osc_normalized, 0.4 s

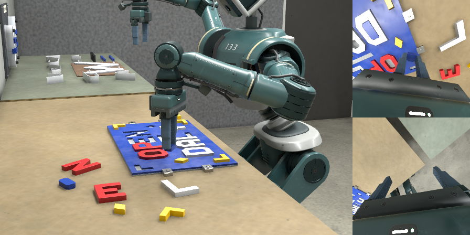R 301 -474 230, 0 0 -100, -51 -86 0, 110. L 420 413 71, 1 1 -100, 59 81 1, 24. Base. Camera 711 1513 422, -26 -93 -25, -96 27 0

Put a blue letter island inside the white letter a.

[0.000, 0.000, 0.000, 0.000, 0.000, 0.000, -1.00, -0.276, -0.486, -0.014, -0.001, -0.004, 0.518, 0.67, 0.000, 0.000, 0.000]
